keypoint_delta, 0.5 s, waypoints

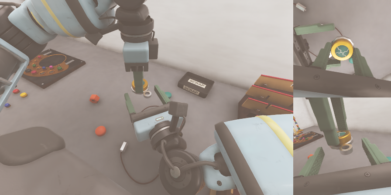R -11 248 245, -37 0 93, 93 -1 37, 80. L -20 219 265, 0 100 0, -1 0 100, 44. Base. Head 28 47. Camera 1152, 0 73 68, 100 0 0

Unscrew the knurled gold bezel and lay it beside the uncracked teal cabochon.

R491500523 L500499500500501483500501516
